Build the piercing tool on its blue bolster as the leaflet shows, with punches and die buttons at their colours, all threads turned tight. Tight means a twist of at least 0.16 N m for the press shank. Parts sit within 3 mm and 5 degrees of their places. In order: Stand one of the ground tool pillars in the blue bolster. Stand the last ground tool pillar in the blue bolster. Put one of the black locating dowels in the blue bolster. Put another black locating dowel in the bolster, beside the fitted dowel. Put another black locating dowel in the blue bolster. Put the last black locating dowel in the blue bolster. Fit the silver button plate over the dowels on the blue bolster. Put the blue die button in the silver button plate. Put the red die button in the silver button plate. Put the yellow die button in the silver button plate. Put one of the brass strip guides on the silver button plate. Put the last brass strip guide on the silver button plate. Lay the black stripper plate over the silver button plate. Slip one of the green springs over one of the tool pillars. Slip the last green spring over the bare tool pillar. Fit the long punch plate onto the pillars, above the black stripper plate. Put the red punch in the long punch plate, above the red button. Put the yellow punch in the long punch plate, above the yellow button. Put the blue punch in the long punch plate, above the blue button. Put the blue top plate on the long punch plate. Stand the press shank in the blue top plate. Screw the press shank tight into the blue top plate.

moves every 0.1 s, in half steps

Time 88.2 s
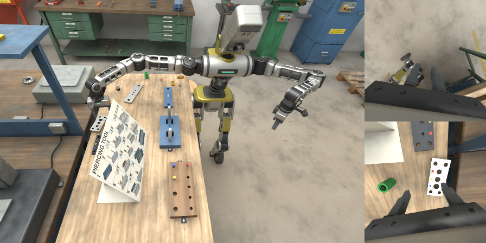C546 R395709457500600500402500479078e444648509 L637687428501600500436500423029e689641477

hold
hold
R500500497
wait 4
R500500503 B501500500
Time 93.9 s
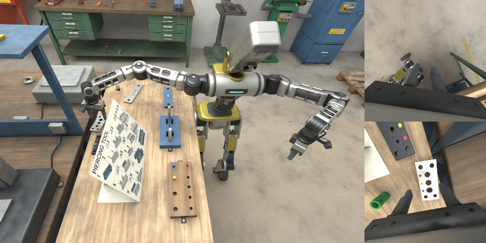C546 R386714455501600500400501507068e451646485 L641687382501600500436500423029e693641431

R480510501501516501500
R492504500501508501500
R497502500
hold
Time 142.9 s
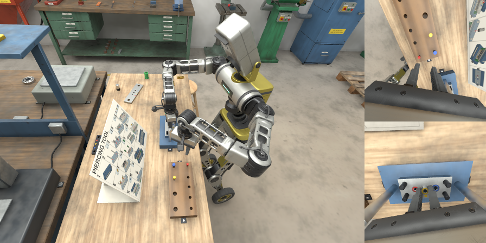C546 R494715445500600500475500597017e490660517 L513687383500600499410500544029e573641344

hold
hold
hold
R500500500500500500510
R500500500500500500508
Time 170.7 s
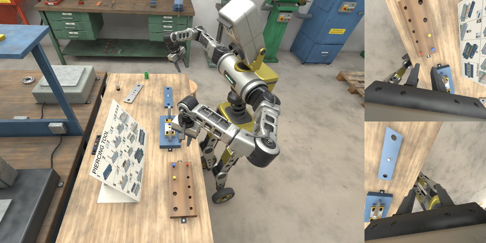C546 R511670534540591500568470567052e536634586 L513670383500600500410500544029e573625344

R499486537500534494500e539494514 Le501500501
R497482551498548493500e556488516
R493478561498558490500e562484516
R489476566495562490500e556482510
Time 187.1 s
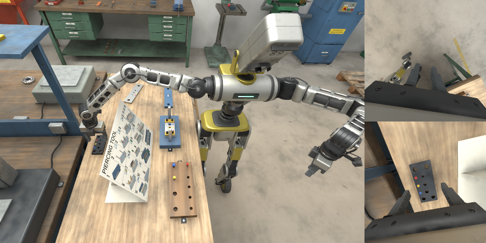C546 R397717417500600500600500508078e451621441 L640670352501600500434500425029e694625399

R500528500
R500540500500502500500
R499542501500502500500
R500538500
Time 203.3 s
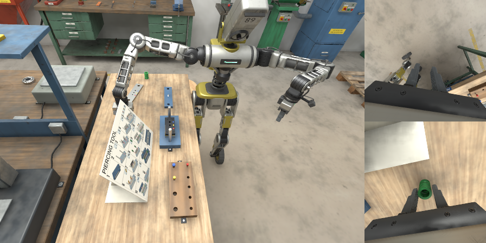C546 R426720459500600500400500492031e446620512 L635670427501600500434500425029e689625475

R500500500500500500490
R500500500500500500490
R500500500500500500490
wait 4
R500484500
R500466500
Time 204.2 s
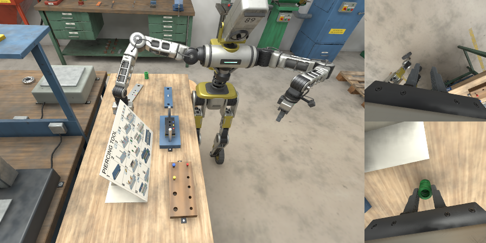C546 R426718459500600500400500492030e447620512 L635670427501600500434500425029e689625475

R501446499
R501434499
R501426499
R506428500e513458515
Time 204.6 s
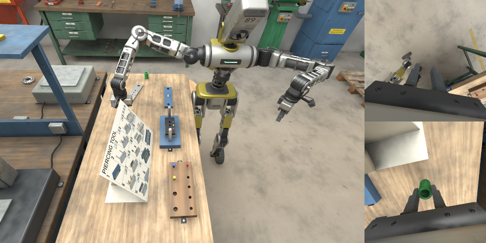C546 R426704459500600500400500492030e448613516 L635670427501600500434500425029e689625475

R523444502
R541462505500498500500
R567478516500496500500
R589486527500494500500
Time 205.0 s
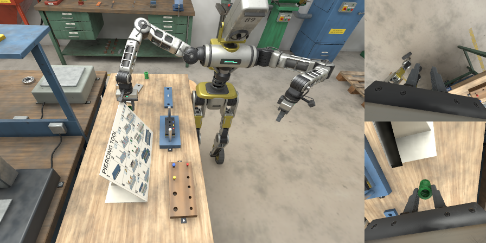C546 R437697461499600500400499490030e452604519 L635670427501600500434500425029e689625475

R606490527
R610488517501494499500
R607484490501494499500
R600480462501494499500
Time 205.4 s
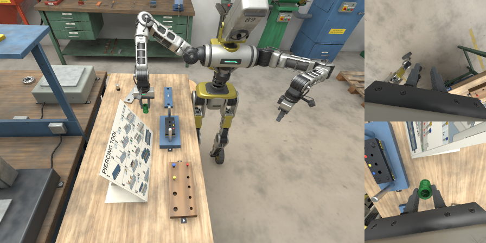C546 R460694462499600500401499486030e456597521 L635670427501600500434500425029e689625475

R589478438501492499500
R577478424499492499500e478538442
R563480428499494499500e479544440
R554482438500496500500e476560446
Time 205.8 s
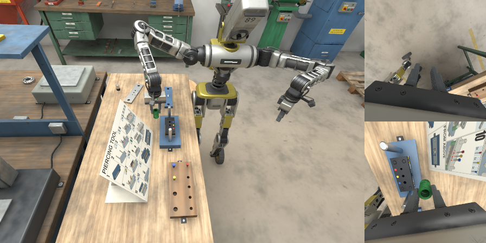C546 R475689447499600501402499481030e452604510 L635670427501600500434500425029e689625475

R548482441499496499500e479566449
R544482446499496499500e498530443
R542482446e521474435
R544482446499496501500e537446430
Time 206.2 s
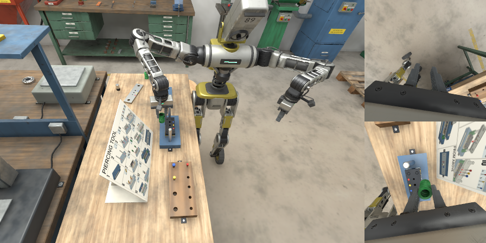C546 R484686436499600501402499479030e451609498 L635670427501600500434500425029e689625475

R551482441499494499500e541456429
R557480435499494499500e545466427
R547490446499496499500e538476440
R531504466499496499500
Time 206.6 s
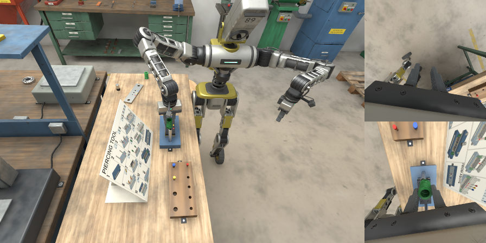C546 R495684425499600501403499476030e460601482 L635670427501600500434500425029e689625475

R514510485
hold
hold
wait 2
R499502499
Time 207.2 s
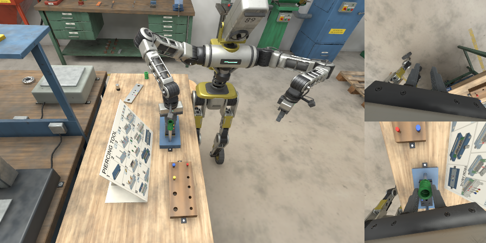C546 R496685424500600500403500475030e462601480 L635670427501600500434500425029e689625475

R499506499
R500510500
R500510500
R500510500
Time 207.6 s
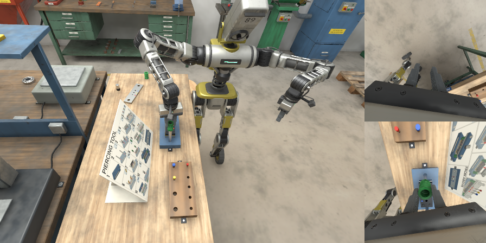C546 R496687423500600500403500475030e462602479 L635670427501600500434500425029e689625475

R500512500
R500512500
R500510500
R500506500
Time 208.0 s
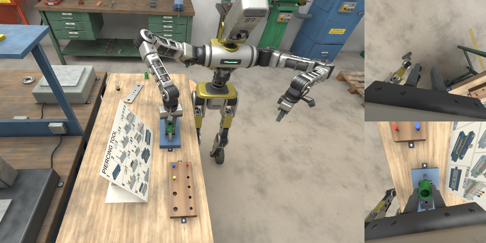C546 R496689423500600500403500475030e462602478 L635670427501600500434500425029e689625475

hold
hold
R500512500
R500524500
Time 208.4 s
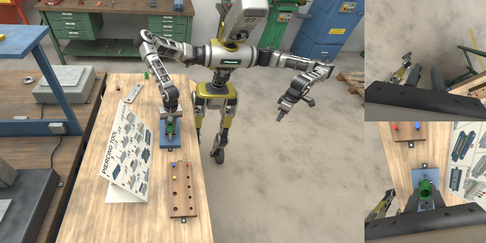C546 R496690423500600500403500475030e462603478 L635670427501600500434500425029e689625475

R500536500
R500542500
R500548500
R500548500
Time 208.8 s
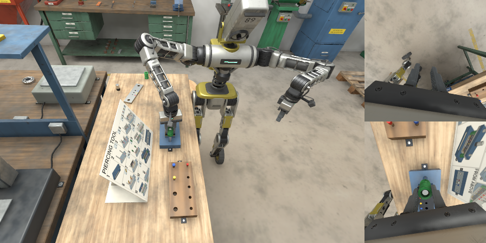C546 R496699423500600500403500475030e463605474 L635670427501600500434500425029e689625475

R500546500
R500544500
R500536500
R500526500
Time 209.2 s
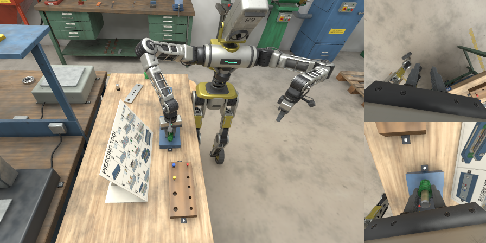C546 R496709423500600500403500475030e464609470 L635670427501600500434500425029e689625475

R500518500
R500514500
R500508500
R500502500500500500513
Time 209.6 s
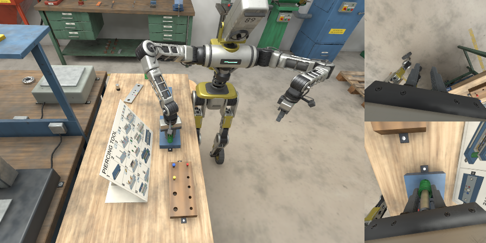C546 R495712423500600500403500475030e465610469 L635670427501600500434500425029e689625475

R500500500
hold
hold
R500498500
R500486500
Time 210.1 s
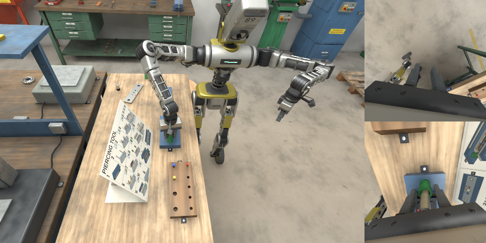C546 R495712423500600500403500475043e465610469 L635670427501600500434500425029e689625475

R500470500
R500452500
R500442500
R501436501
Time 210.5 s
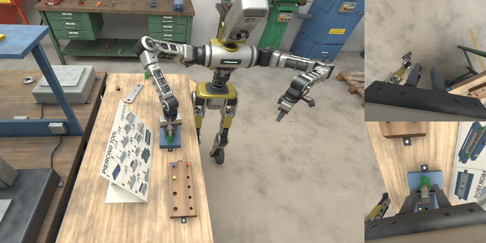C546 R495703423500600500403500475043e463607473 L635670427501600500434500425029e689625475

R499436507
R484440529
R470448554500498500503
R466466567500496500500
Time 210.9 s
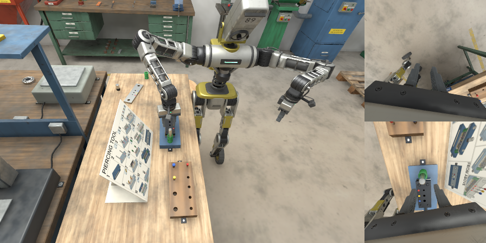C546 R492690429500600500403500475045e457605485 L635671427500600500434500425029e689625475

R468482568
R469490564501498501500e453572581
R473494554501496501500e462570571
R478496545e484524553
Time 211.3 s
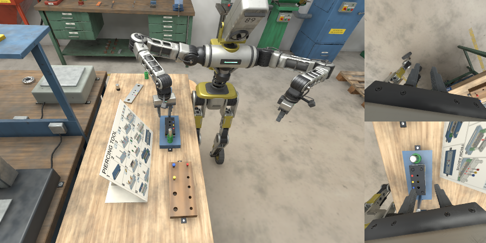C546 R486687442500600499404500472046e448617502 L635670427500600500434500425029e689625475

R481496542501498501500e503466547
R481494542501498501500e513442545
R479494543500498500503
R471492555500498500500
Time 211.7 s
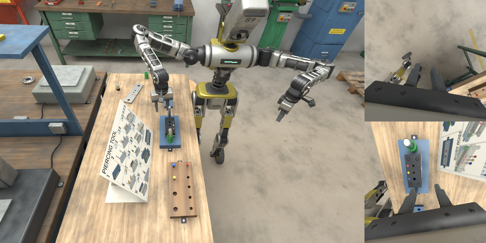C546 R482686451500600499404500471049e450608512 L635670427500600500434500425029e689625475

R465490568500496500500
R470490559
R481492542
R490498520
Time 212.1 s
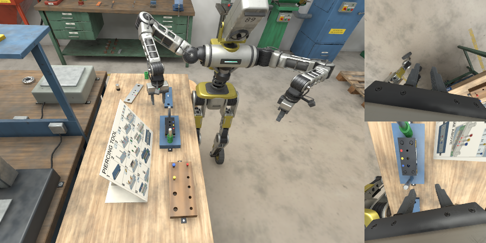C546 R476684463500600499405500469049e456598525 L635670428500600500434500425029e689625475

R496500507
hold
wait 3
R499500499
hold
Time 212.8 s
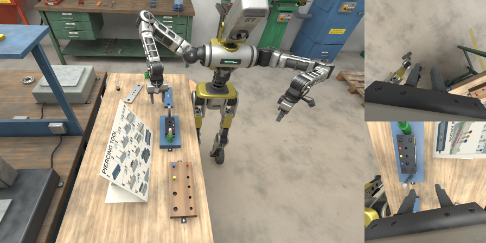C546 R476684464500600499405500469049e456598526 L635670427501600500434500425029e689625475

R499500499
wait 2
B501500501
B508500510
B521500526
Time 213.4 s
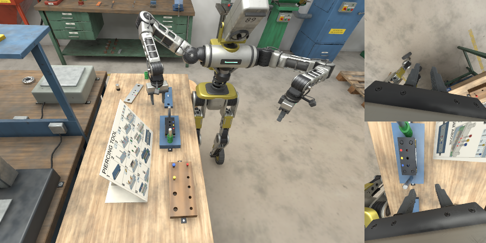C546 R477684460500600499406500467049e456598524 L637670427501600500435500424029e689625475

R503500494 L503502497 B535501543
R504502493503498500500 B543502552
B542502551
R500500500500500500500 B533502540
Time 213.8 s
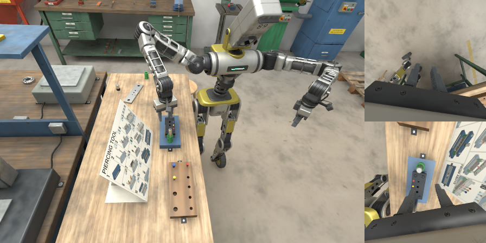C546 R491684429500600500412500453049e460598491 L654671419500600500447500415029e698625475

B517501522
R497498506 B510500503
L496498504 B518499488
B534499479
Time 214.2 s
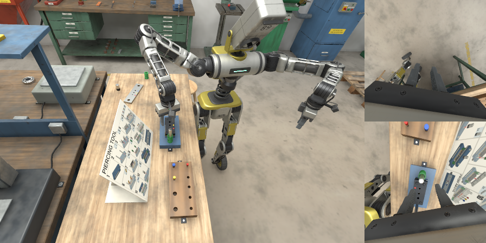C546 R492683423500600499412500453049e462598481 L655670414501600499447500415029e701625471

B546499475
L501504493 B548499476
R499500501 B539500480
L499496504 B522500488
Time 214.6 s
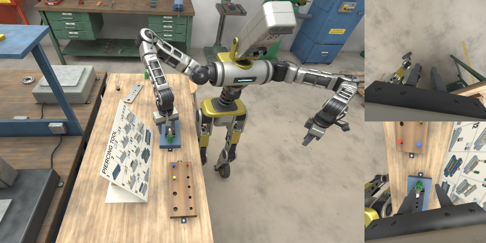C546 R491684410500600500409500459049e465598471 L653671389501600501441501419029e702625444

B507500495
B499500494
B498500487
B499500478
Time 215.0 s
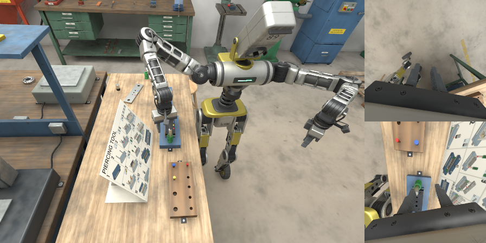C546 R489684413500600500408500462049e465598472 L651670388500600500439500421029e701625439

B500500470
L499500499 B500500463
B500500456
B501500449
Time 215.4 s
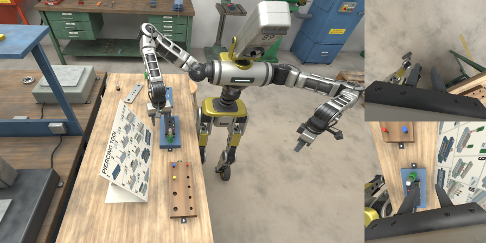C546 R481684424500600500404500473049e464598485 L639670381501600500430500428029e695625427

R499500501 B501500443
B500500438
B500500433
L499500501 B500500428
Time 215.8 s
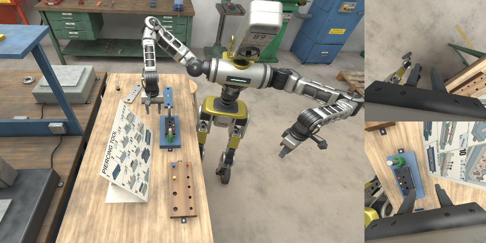C546 R471684444500600500400500491049e466598506 L618670372501600500418500443029e683625408

B500500424
B500500421
B500500418
L500500500 B500500416
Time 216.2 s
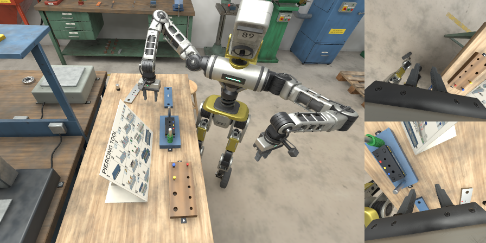C546 R465684472500600500401500515049e475598533 L590670366501600500407501464029e662625386

B500500415
B500500415
B500500415
B500500415
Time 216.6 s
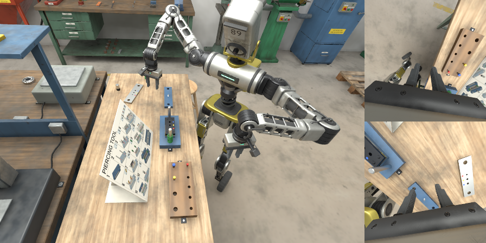C546 R465684502500600500408500539049e490598558 L560670368501600500401501488029e635625369

B500500416
B500500419
B500500423
B500500426
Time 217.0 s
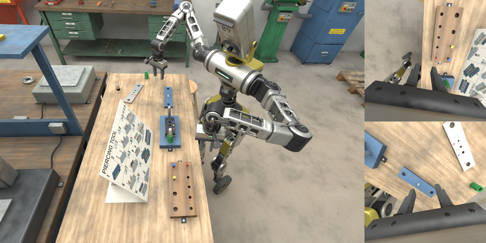C546 R473684529500600500420500560049e511598578 L534670377501600500401501512029e606625360

B500500430
B500500435
B500500440
B500500446
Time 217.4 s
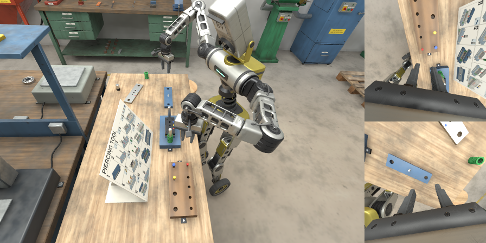C546 R483684549500600500433500574049e530598590 L514670388500600499405501530029e581625358

B500500452
B500500459
L501500499 B500500466
R499500499 B500500474
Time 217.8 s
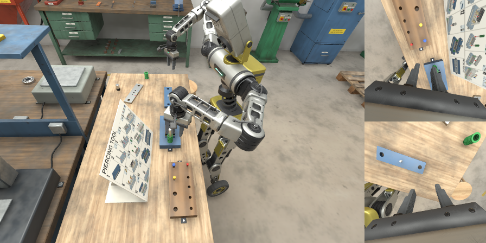C546 R491684560500600500442500581049e544598596 L503670396500600499409501541029e565625359

B500500481
B500500489
R499500499 L501500499
hold
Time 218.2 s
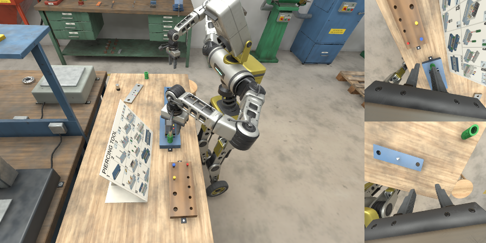C546 R493684562500600500444500583049e548598597 L501670398500600499410500544029e561625359

hold
hold
R488506508
R471512514
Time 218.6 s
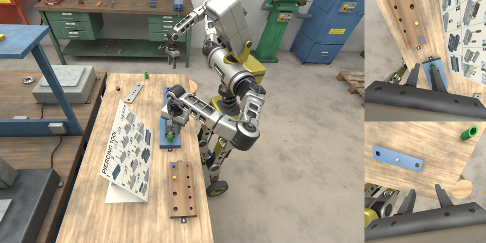C546 R491684563500600500444500583049e547598598 L501670398500600499410500544029e561625359

R449522523
R431532534
R415538542
R407540545
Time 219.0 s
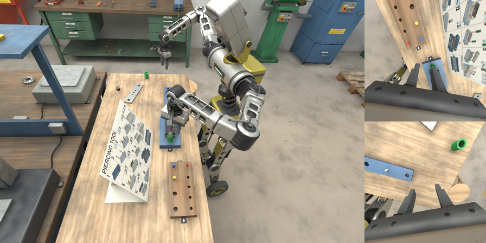C546 R475691570500600500444500583049e537607600 L501670398500600499410500544029e561625359

R403542547
R403542547
R403542547
R404542548
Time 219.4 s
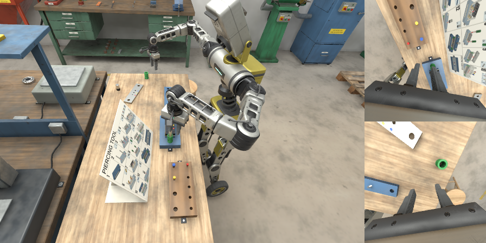C546 R455700580500600499444501583049e524630602 L501670398500600499410500544029e561625359

R413544545
R422540537
R442530525
R463520517
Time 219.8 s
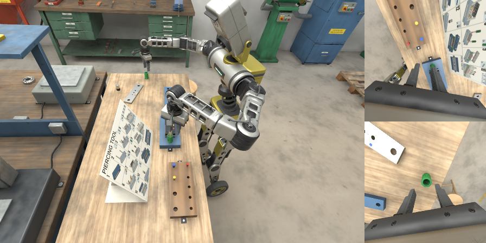C546 R441708587501600499444501583049e513655593 L501670398500600499410500544029e561625359

R481510509
hold
hold
hold
hold
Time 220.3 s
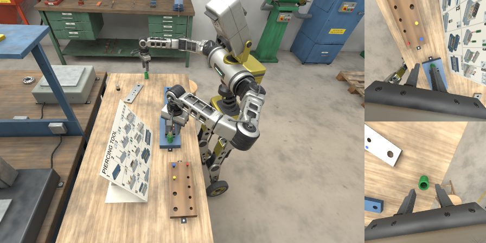C546 R439709588500600500444500583049e511656591 L501670398500600499410500544029e561625359

hold
R501514499
R504528496
R503538494
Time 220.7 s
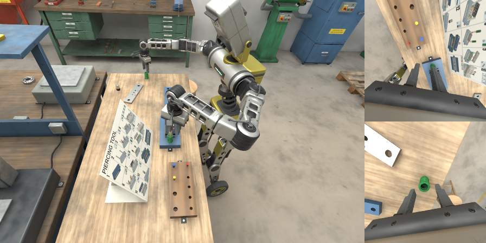C546 R440713587500600500444500583049e512657591 L501670398500600499410500544029e561625359

R501540496
R501538499
R500532500
R499518501
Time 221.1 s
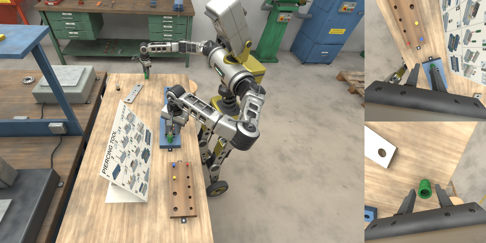C546 R440720587500600500444500583049e512660590 L501670398500600499410500544029e561625359

R500506500
hold
R500500500500500500460
R500500500500500500460
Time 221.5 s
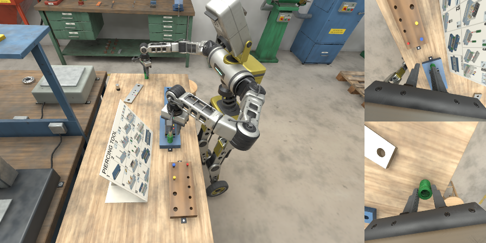C546 R440720587500600500444500583031e512660590 L501670398500600499410500544029e561625359

R500500500500500500469
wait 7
R503486497
R504470493500498500500
R508448483500496500500
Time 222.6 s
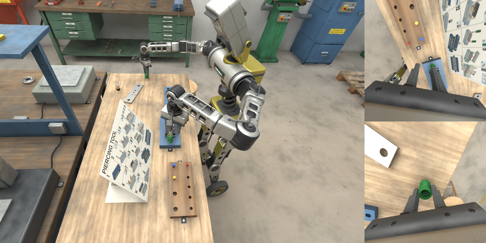C546 R440717586500600500443500582031e512659591 L501670398500600499410500544029e561625359

R513432468500492500500
R518420454500490500500
R520416443499488499500
R518426427499486499500
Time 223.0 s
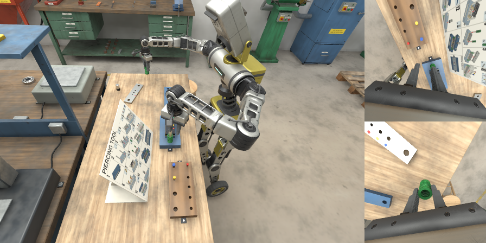C546 R444702577500600500438500578031e514653594 L501670398500600499410500544029e561625359

R512444413499482499500
R504468401499480499500
R500486394500478500500e459522462
R498496390500478500500e457510461
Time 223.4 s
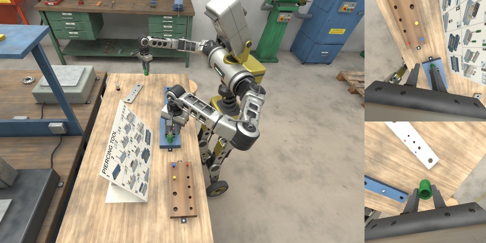C546 R445694557500600500428500569031e508656589 L501670398500600499410500544029e561625359

R500496391500478500500e457502461
R505496391500478500500e459496462
R514496393499478499500e462494462
R524494394497478500500e466494463
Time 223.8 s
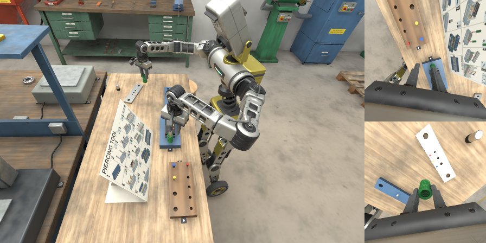C546 R446693534500600501417500556031e498656580 L501670398500600499410501544029e561625359

R534492398499478501500e467490465
R544488402500478500500e469486466
R553486407500480500500e470482464
R560484411499482499500e472480466
